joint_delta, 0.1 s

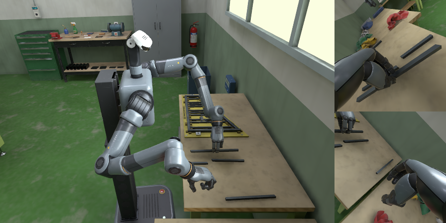R joints -37 35 54 133 78 -83 -22, 300 -519 176, 5 1 -100, 98 18 5, 41, tips 17 18 124, 26 76 125, 6 76 125, -13 41 66. L joints 104 20 -130 90 32 17 62, 469 -150 50, -1 -6 -100, 11 99 -6, 6, tips 16 -36 123, 24 -58 125, 6 -58 124, -13 -42 57. Torso joints 706. Base. Camera 134 -1130 909, 6 86 -51, 100 -9 -4

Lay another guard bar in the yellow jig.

R499499500501500500500501t500500499i500501500r500500500 L507517506523503482507494t507464482i498520491m500518490r500501500
